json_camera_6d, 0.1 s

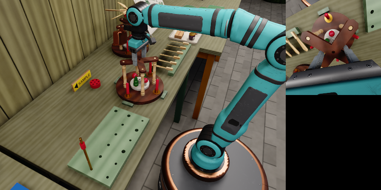R -17 -173 997, 0 73 68, -55 57 -61, 64. Camera 742, 0 -73 -68
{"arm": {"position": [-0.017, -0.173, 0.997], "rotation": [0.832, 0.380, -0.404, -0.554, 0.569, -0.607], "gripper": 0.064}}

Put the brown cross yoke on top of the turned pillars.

{"arm": {"position": [-0.017, -0.174, 0.998], "rotation": [0.832, 0.381, -0.404, -0.555, 0.569, -0.607], "gripper": 0.074}}
